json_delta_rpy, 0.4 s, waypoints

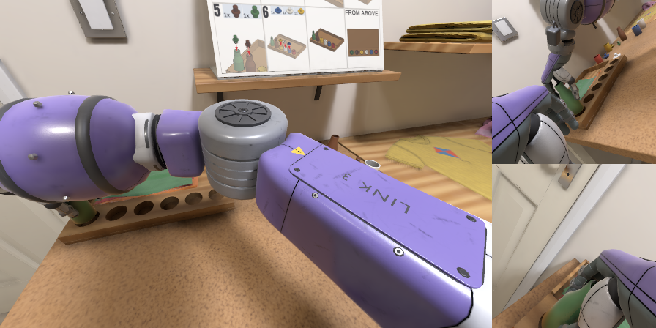R 564 253 86, 13 1 -99, 96 25 13, 34, tips 16 19 124, 24 69 125, 7 68 125, -10 43 55. L 414 389 98, 24 -24 -94, -66 67 -34, 51, tips 15 -14 124, 21 -80 125, 4 -80 125, -13 -81 122. Base. Head -17 36. Camera 215 -26 369, 77 -24 -59, -29 -96 0

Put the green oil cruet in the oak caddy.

{"right": {"position": {"x": 0.1, "y": -0.4, "z": -5.3}, "rotation": {"roll": -0.6, "pitch": -0.3, "yaw": 0.0}, "grip": 0.21, "thumb": {"thumb_x": 1.2, "thumb_y": 22.1, "thumb_z": -5.1}, "index": {"index_x": -1.1, "index_y": -8.6, "index_z": -2.2}, "middle": {"middle_x": -0.3, "middle_y": -10.3, "middle_z": -3.8}, "ring": {"ring_x": 0.0, "ring_y": -0.4, "ring_z": 0.7}}, "left": {"position": {"x": 0.4, "y": -0.6, "z": 0.1}, "thumb": {"thumb_x": 0.2, "thumb_y": 0.0, "thumb_z": 0.0}, "index": {"index_x": 0.0, "index_y": 0.6, "index_z": 0.0}, "middle": {"middle_x": 0.1, "middle_y": 0.8, "middle_z": 0.0}, "ring": {"ring_x": 0.0, "ring_y": 0.6, "ring_z": 0.0}}, "base": {"forward": 0.3, "left": -0.2, "turn_left": 0.0}}
